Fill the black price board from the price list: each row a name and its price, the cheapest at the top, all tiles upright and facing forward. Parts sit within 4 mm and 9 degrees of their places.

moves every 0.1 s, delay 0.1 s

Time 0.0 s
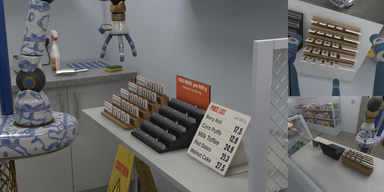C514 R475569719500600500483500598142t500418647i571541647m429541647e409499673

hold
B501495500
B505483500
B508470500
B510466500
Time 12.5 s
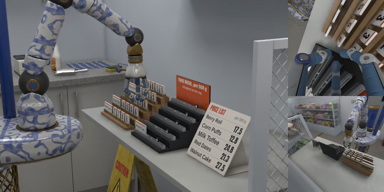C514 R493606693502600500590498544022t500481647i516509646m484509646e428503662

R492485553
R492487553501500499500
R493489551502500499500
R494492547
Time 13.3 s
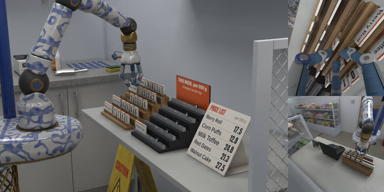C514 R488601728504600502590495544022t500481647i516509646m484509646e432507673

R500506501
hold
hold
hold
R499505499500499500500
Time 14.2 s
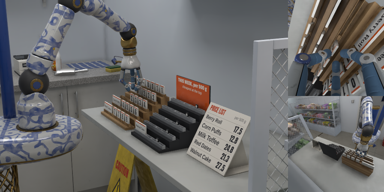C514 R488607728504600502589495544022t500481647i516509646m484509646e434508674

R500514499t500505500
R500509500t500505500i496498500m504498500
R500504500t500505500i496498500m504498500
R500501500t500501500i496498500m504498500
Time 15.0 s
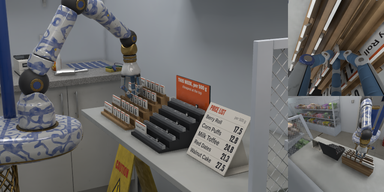C514 R488614728505600502589495544007t500486647i508506647m491506647e436510676

Rt500514494i486491490m514491490
R500496500t500525485i473484476m527484476
R500490500t500531478i466480464m534480465
R500481500i467480466
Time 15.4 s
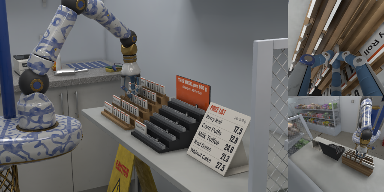C514 R488613728505600502589495544001t500488647i505504646m494504646e436510675

R500474498
R501470492t500529480
R504469483
R507476468500500501500
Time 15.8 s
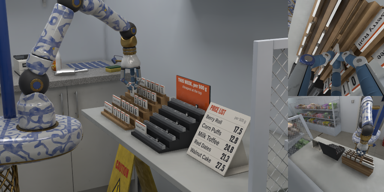C514 R488603727505600503589495544000t500489646i505504646m495504645e432507673

R509485455
R511493447499500501500
R511499445
R512504445
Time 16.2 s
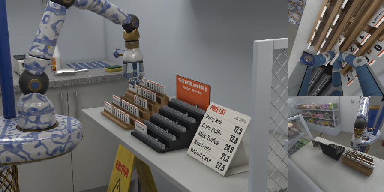C514 R491596710504600503589495544000t500489646i505504646m495504645e427503665

R512506444499500501500
R512507445
R511509445
R511511445
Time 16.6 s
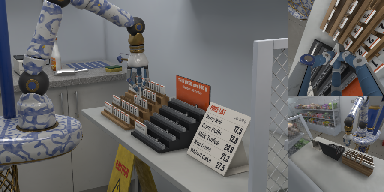C514 R496598687503600502589496545000t500489646i505504646m495504645e425502659

R511513446
R512514446499501501500
R511517447
R510521450498500500500
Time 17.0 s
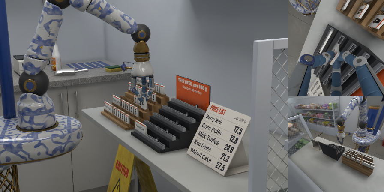C514 R501604664502600502590497544000t500489646i505504646m495504645e428503654

R509525455
R507528468499500500500
R504529480
R501523491
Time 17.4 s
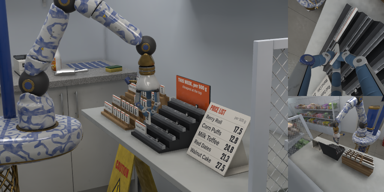C514 R505614646501600501590498544000t500489646i505504646m495504645e436507649

R500515498
R500507500
hold
hold
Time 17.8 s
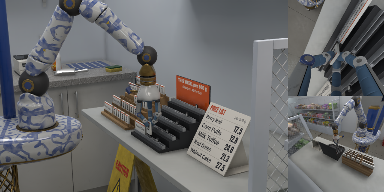C514 R505621644501600501590498544000t500489646i505504646m495504645e440509647

hold
R501502501500500501500
R501504501500500502500
R501506501
R500507500t500523486i474484477m526484477
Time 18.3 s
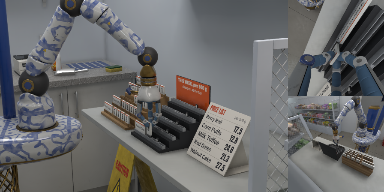C514 R505622644500600501590500544000t500489646i505504646m495504645e442510647

R499508500t500508496i490494494m510494494
R500508500t500499500i501500500m499500500
R500507500t500499500i501500500m499500500
R500505500t500499499i501500499m499500499
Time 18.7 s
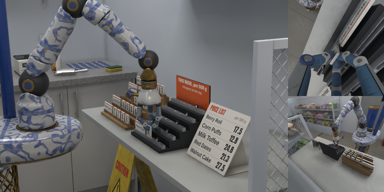C514 R505625644500600501590500544003t500487646i506505646m494505646e443511647

Rt500499499i501501499m499501499
Rt500495500i506503500m494503500
Rt500493500i508504500m492504500
Ri507503501m493503501
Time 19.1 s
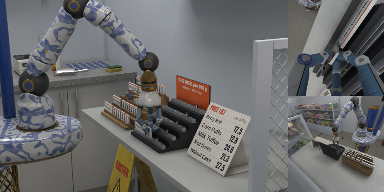C514 R505627644500600501590500544009t500484646i508506646m491506646e444511647

Rt500499500i505502501m495502501
R500499500t500502501
R500495500t500502500
R500490500i501500500
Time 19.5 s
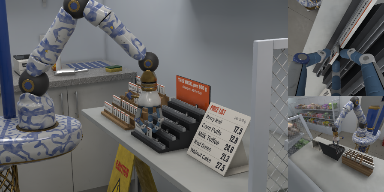C514 R505626644500600501590500544022t500480647i516510647m484509646e444511647

R499484501
R497481505
R493482515
R487485527
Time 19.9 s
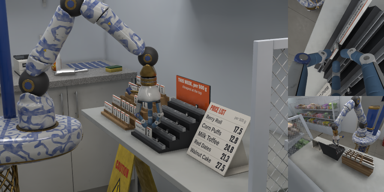C514 R505621645500600501590500544022t500481646i516510647m484510647e440509648

R481487539500499499500
R477489547
R476491550501500499500
R476492550
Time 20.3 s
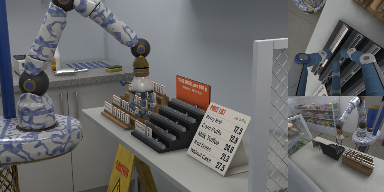C514 R498615660501600500589499545022t500481646i516510647m484510647e431504653

R476493550
R475494551501500500500
R475495551501500499500
R476496550
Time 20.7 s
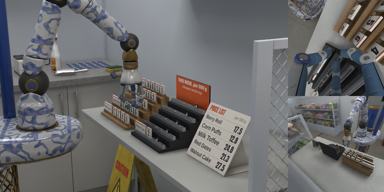C514 R488612681502600501590498544022t500481646i516510647m484510647e424502659

R476498549
R478501547501500500500
R482505539
R487509528501500499500
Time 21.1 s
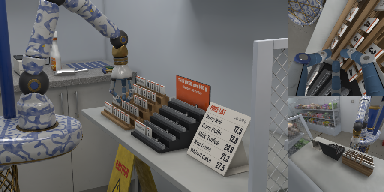C514 R478611701504600501590496544022t500481646i516510647m484510647e421501663

R492511516
R496511506
hold
hold
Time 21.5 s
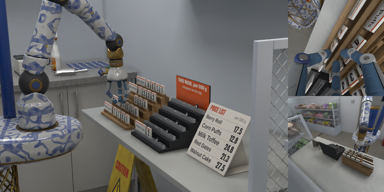C514 R474616709505600502590495544022t500481646i516510647m484510647e423502667

R500500499
hold
R500501500
R500505501
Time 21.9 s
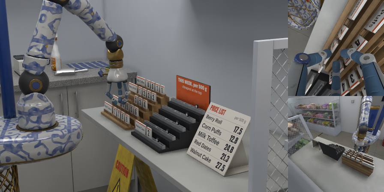C514 R474616709505600502590495544022t500481646i516510647m484510647e423502667

R500510501
R500516500
R500520500t500502500i497498500m502498500
R500518500t500504500i496497500m504497500
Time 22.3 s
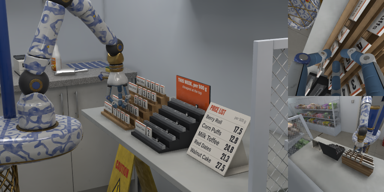C514 R474621709504600502590495544022t500481646i516510647m484510647e425503668

R500514500501500500500i496497500m504497500
R500509500t500504501i495497500m505497500
Rt500504501i495498500m505497500
R500501500t500505500i495497500m505497500
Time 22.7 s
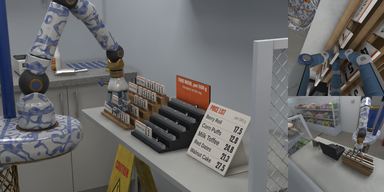C514 R474627709504600503590495544011t500485647i511506647m489506647e429505670

Rt500500499i495497499m505497499
Ri494496499m501499499
Rt500508496i492495495m508495495
Rt500521490i480488484m521487484
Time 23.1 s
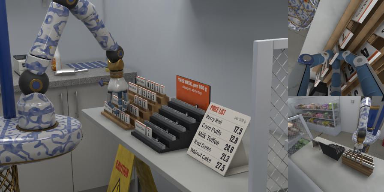C514 R474627709504600503590495544006t500485647i507504647m492505647e429505670

Rt500530482i470482471m532481471
R500495500t500531479i468480467m534480467
R500489500i468479467
R500481500i468480467
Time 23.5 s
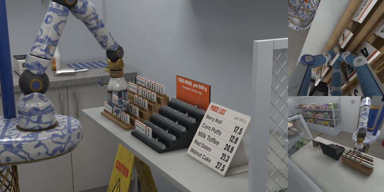C514 R474626709504600503590495544000t500489646i505505646m495505645e429505669

R501475498
R504468492
R508464484
R514467470499500501500
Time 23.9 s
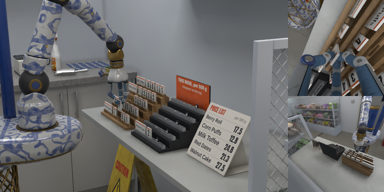C514 R475614707505600503589495544000t500489646i505505645m495505645e423502666

R519473459
R523481453
R524486450
R525490450499500501500
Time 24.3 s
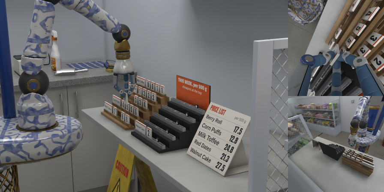C514 R483604690504600503590496544000t500489646i505505645m495505645e417500660

R524493449
R525496449
R524497449
R524500449
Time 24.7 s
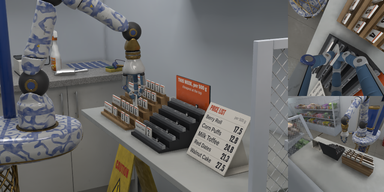C514 R493601669502600502590497544000t500489646i505505645m495505645e420500656

R525503449499500500500
R525507449
R523512451499501500500
R520521458499501500500
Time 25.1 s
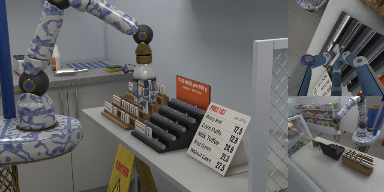C514 R504603648502600502590497544000t500489646i505505645m495505645e428503652

R516529466e526514484
R510533479499500500500e522513487
R505532490
R501525498
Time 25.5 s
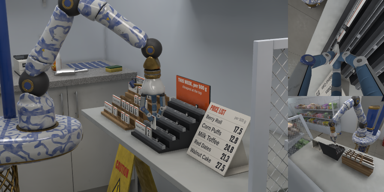C514 R509615635501600502590498544000t500489646i505505645m495505645e439509646

R500516500
R500507501
hold
R500500500
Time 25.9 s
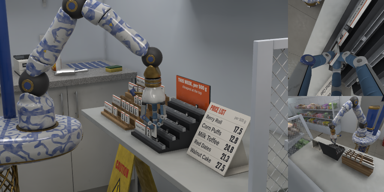C514 R510621635501600501590498544000t500489646i505505645m495505645e443511645

hold
hold
R500502500500500501500
R500505499
R500507499500500501500
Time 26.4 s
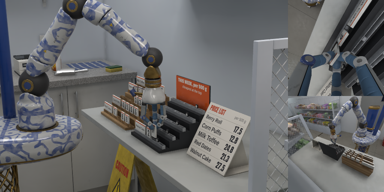C514 R509622635501600501590499544000t500489646i505505645m495505645e443511645

R500508499i469480468m532480468
R500508500t500521486i477484478m524484478
R500508500t500505496i495495494m505495494
R499506500t500493501i510504501m491504501
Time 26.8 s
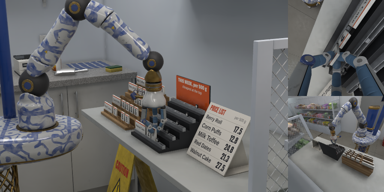C514 R510625635500600501590499544001t500489646i505505645m495505645e445513644

R499505500t500492501i511505502m489505502
Rt500493501i510504502
Rt500497500
hold
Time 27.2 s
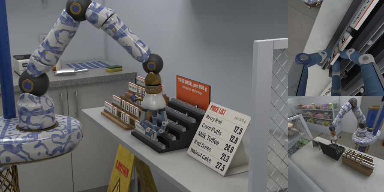C514 R509627635500600501590499544022t500480647i516509647m484509647e446513644

Rt500501500m499500500
hold
R500499500
R500495500
R500490500
R500484502
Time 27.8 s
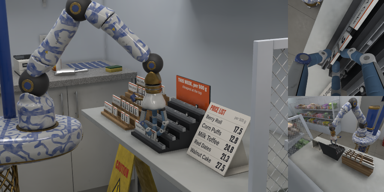C514 R509626635500600501590499544022t500481647i517509647m484509647e446513644

R498480505
R495480517
R491481530
R487483542500499499500
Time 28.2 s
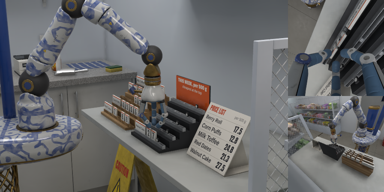C514 R508619638500600501590499544022t500481647i517509647m484509647e442510646

R485485549
R484486553501500500500
R484488553501500500500
R483489553
